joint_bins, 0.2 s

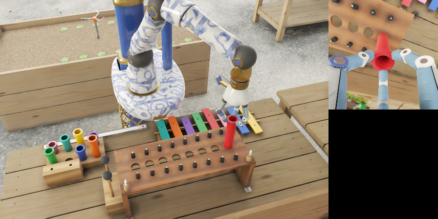R joints -15 28 20 84 -10 70 -43, 494 247 312, 0 0 -100, 17 99 0, 35, tips 0 -26 146, 22 12 146, -22 13 146. Torso joints 540. Base. Camera 1166 -155 1040, -72 17 -67, 25 97 -3

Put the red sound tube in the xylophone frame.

127 135 126 140 125 109 131 36 128 128 128 128 128 128 128 128 128 128 128 128 128
